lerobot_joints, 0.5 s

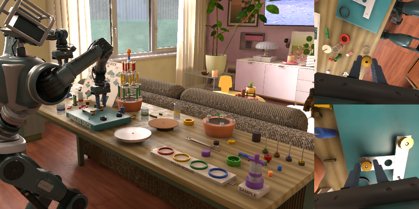R joints 117 -3 -129 81 -52 60 147, 466 30 70, 0 0 -100, -99 -10 0, 33. L joints 148 51 -121 120 -53 89 -26, 341 210 262, 0 0 -100, -100 -9 0, 25. Torso joints 277. Base. Camera -544 -1476 562, 67 69 -26, 72 -70 0
{"right_j1.pos": 116.6, "right_j2.pos": -2.5, "right_j3.pos": -129.4, "right_j4.pos": 81.0, "right_j5.pos": -51.8, "right_j6.pos": 59.5, "right_j7.pos": 147.2, "right_grip.pos": 30, "left_j1.pos": 147.8, "left_j2.pos": 50.7, "left_j3.pos": -121.2, "left_j4.pos": 119.6, "left_j5.pos": -52.7, "left_j6.pos": 88.7, "left_j7.pos": -26.0, "left_grip.pos": 22, "t1.pos": 276.6, "forward.pos": 0.0, "left.pos": 0.0, "turn_left.pos": 0.0}

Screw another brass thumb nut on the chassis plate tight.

{"right_j1.pos": 119.7, "right_j2.pos": 4.9, "right_j3.pos": -125.3, "right_j4.pos": 85.4, "right_j5.pos": -54.1, "right_j6.pos": 64.6, "right_j7.pos": 128.2, "right_grip.pos": 30, "left_j1.pos": 143.7, "left_j2.pos": 42.3, "left_j3.pos": -124.7, "left_j4.pos": 120.6, "left_j5.pos": -54.6, "left_j6.pos": 77.8, "left_j7.pos": 1.5, "left_grip.pos": 20, "t1.pos": 276.5, "forward.pos": 0.0, "left.pos": -0.1, "turn_left.pos": 0.0}
